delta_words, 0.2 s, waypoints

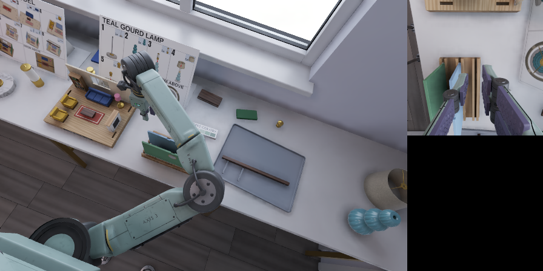R -114 728 424, 0 100 1, 34 -1 94, 20. Base. Camera 911, 11 90 43, 99 -12 0

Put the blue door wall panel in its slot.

R right 44 down 1 near 37 tipaway 0 B500500500
